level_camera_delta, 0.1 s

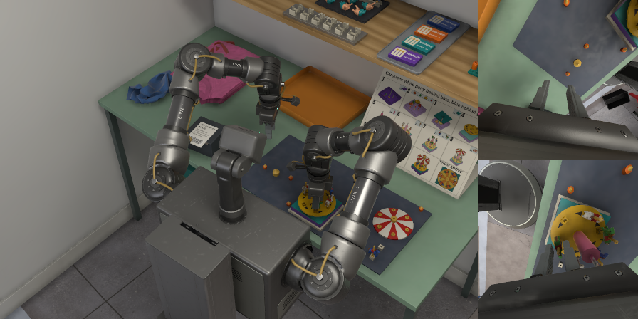R 174 1467 1245, 0 100 0, 19 0 98, 20. L 39 1408 1518, 0 100 0, -26 0 -97, 34. Base. Camera 1566, -3 71 70, 100 5 0

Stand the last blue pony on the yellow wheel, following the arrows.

R499494499500500500506 B500500500
